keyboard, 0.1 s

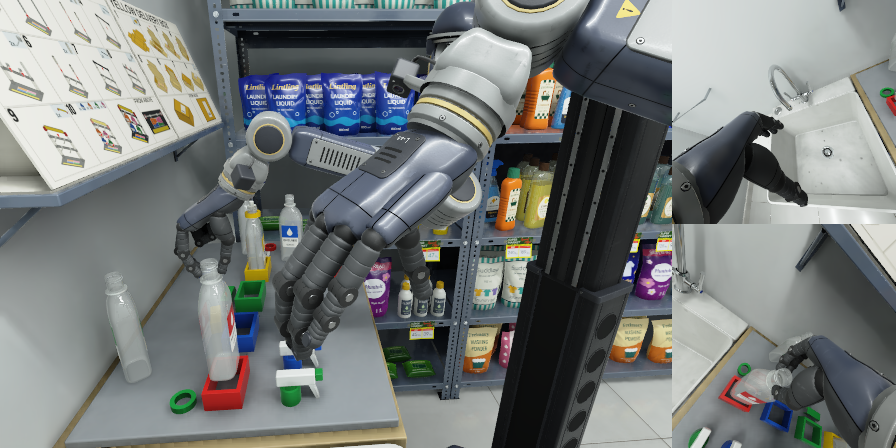R -211 278 531, 1 100 0, -100 1 -8, 21, tips 15 29 125, 23 64 126, 6 65 125, -10 42 56, -22 42 51. L 19 164 248, 0 100 0, 91 0 41, 96, tips 15 12 123, 21 -106 124, 4 -106 125, -13 -107 122, -28 -104 102. Base. Camera 563, 0 36 93, 100 1 0

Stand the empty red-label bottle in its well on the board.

R> d1 f3 k1 x15
